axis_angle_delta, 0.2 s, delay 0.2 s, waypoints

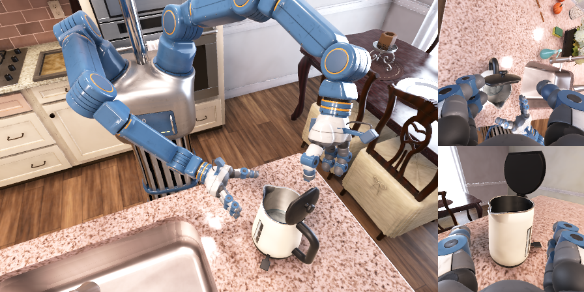R 560 273 186, 59 79 -15, 80 -60 -1, 115, tips 0 -71 116, 15 70 118, -16 71 118. L 669 415 391, 48 -22 -85, 37 -83 42, 74, tips 0 49 115, 15 -46 117, -15 -48 117. Camera 986 145 845, -68 10 -72, 18 98 -3

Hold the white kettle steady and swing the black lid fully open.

right position: -5.0 -5.0 0.4; rotation: 0.63 -0.35 0.70 8.4; gripper: 11.4; thumb: 0.0 -0.1 -0.1; index: 0.0 0.0 0.0; middle: 0.1 0.0 0.0
left position: -1.6 0.1 0.6; rotation: -0.59 0.77 -0.24 0.1; gripper: 11.5; thumb: 0.0 2.1 0.1; index: 0.0 -2.2 0.1; middle: 0.0 -2.0 0.0
